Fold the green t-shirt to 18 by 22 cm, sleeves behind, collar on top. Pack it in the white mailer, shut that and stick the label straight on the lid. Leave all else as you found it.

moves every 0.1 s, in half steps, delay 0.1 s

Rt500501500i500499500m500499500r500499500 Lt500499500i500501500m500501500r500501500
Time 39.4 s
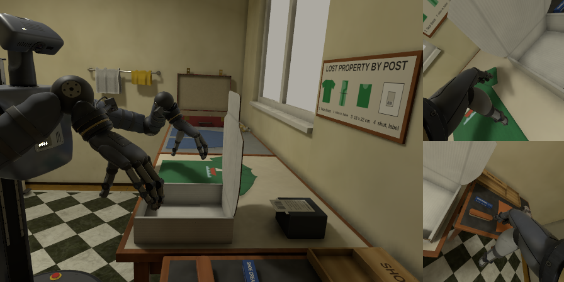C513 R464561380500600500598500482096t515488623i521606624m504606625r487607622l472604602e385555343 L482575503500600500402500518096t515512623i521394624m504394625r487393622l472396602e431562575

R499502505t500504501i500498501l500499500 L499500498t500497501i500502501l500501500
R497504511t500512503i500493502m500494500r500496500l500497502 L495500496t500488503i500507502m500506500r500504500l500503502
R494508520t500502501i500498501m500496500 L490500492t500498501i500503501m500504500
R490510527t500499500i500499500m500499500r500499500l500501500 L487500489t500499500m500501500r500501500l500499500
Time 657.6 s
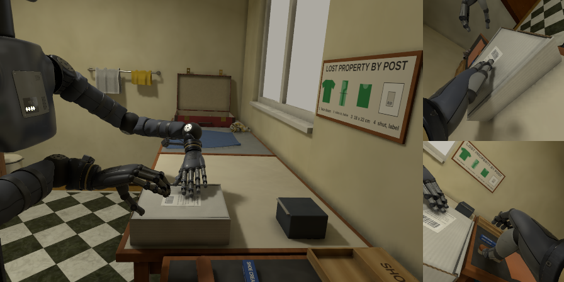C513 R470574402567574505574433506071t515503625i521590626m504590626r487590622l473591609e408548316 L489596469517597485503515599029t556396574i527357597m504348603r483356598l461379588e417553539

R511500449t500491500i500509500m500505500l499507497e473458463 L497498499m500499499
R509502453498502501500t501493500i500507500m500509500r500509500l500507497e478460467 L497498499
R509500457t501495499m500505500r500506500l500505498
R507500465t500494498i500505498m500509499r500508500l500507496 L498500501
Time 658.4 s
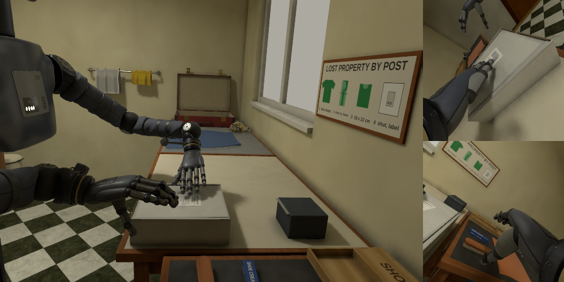C513 R473574386567574504574433506096t515488623i521606624m504606625r487607622l472603603e400537307 L488596469517597485503515599030t556396574i527357597m504346602r483356598l461379588e416553539

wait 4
R497498499
hold
hold
hold
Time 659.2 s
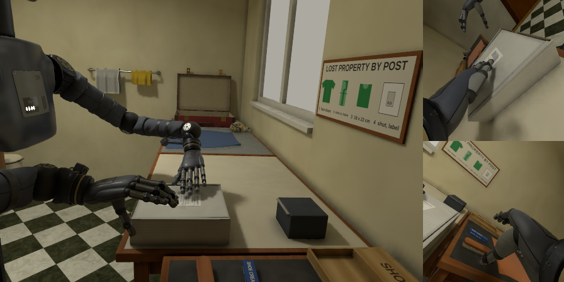C513 R473574386567574504574433506096t515488623i521606624m504607625r487607622l472604602e400536307 L488596469517597485503515599030t556396574i527357597m504346602r483356598l461379588e416553539

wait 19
L502498499499500503500
L502498499499498505500
L503498498499498510500
L506498499500498512500
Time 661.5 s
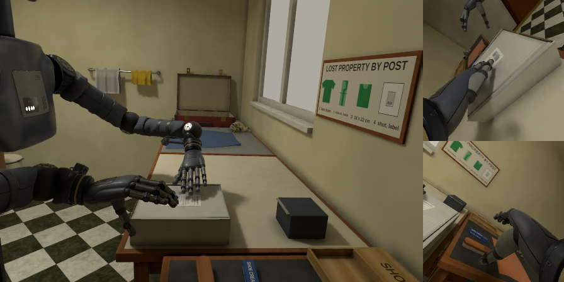C513 R473574386567574504574433506096t515488623i521606624m504607625r487607622l472604602e400536307 L488596469514598485502515599030t556396574i527357597m504346602r483356598l461379588e417553539

L508498498498498513500
L506500499498498513500
L505506497497498511500
L503510498498498508500
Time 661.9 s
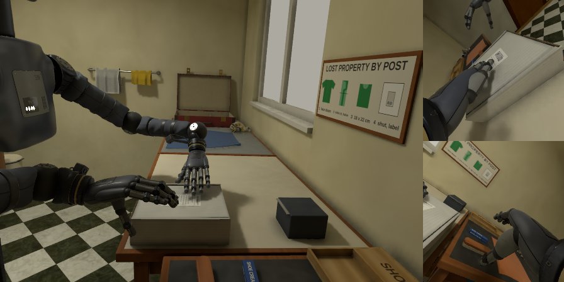C513 R473574386567574504574433506096t515488623i521606624m504607625r487607622l472604602e400536307 L489596469505599484499516599030t556396574i527357597m504346602r483356598l461379588e420552536

L503514501499498505500
L503514501
L500514500
L498512501
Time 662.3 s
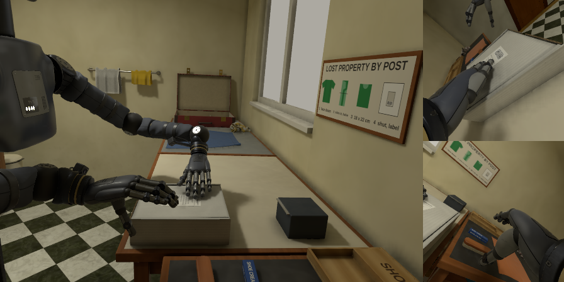C513 R473574386567574504574433506096t515488623i521606624m504607625r487607622l472604602e400536307 L490599469501598483498517598030t556396574i527357597m504346602r483356598l461379588e421553534

L499512503
L499512503
L499510503m500502503
L499510503m501503504
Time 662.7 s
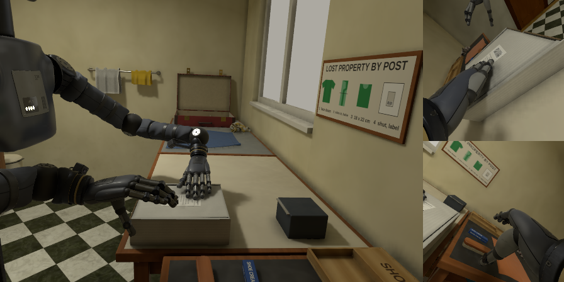C513 R473574386567574504574433506096t515488623i521606624m504607625r487607622l472604602e400536307 L490600469502598482498518598031t556396574i527356596m504344599r483355597l461379588e421554534

hold
Lr500501502
Li499502502
Lm500504505
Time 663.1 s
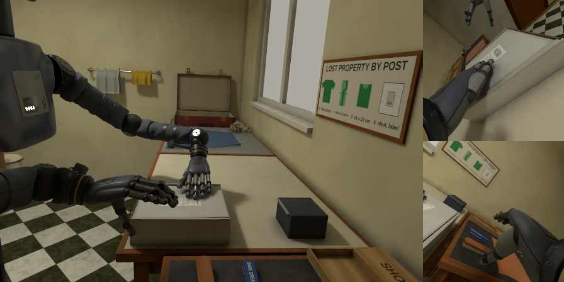C513 R473574386567574504574433506096t515488623i521606624m504607625r487607622l472604602e400536307 L490601469502598481498519598032t556396574i527356596m504344599r483354596l461379588e420554533

Lm500505506r499501501
Li499502502r499500500
Lm501506506
Lm501506507r500501501
Li500502503m501507508r500502502
Lm501508508
Lm501508509
Lm501508508
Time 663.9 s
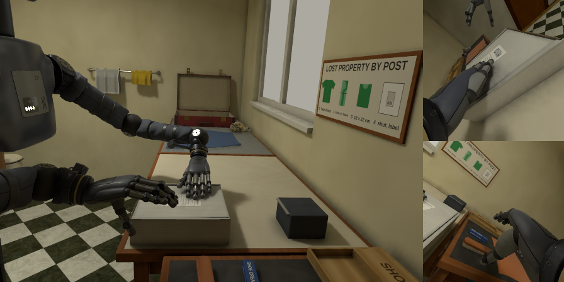C513 R473574386567574504574433506096t515488623i521606624m504607625r487607622l472604602e400536307 L490600469502598480498520598030t556396574i527357597m504346600r482355598l460379587e420554533

L499510503m501508509
hold
Li499501501m501509509
Lr501501500l500500499
hold
Lm500509509
Lm500509510r500502502l499497496
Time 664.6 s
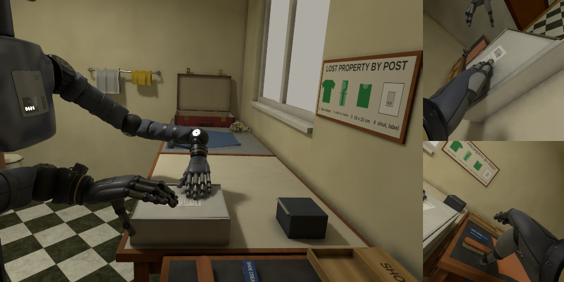C513 R473574386567574504574433506096t515488623i521606624m504607625r487607622l472604602e400536307 L490600468502598480498520598030t556396574i527357597m504346601r483356597l461380589e420554533

Li500501500m500510510r500500501
Lr500499500
Lm501510510
hold
Li500499500m501510511
hold
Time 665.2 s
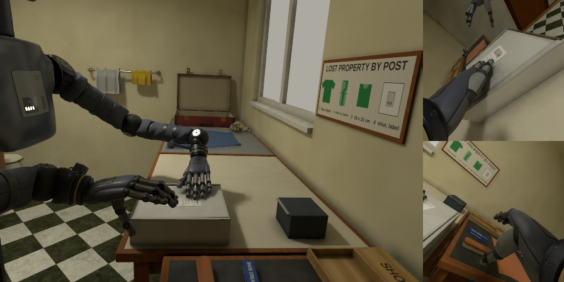C513 R473574386567574504574433506096t515488623i521606624m504607625r487607622l472604602e400536307 L490600468502598480498520598030t556396574i527357597m504346601r483355597l460379588e420554533

Li500500501
hold
hold
Li500500499
Li500500499
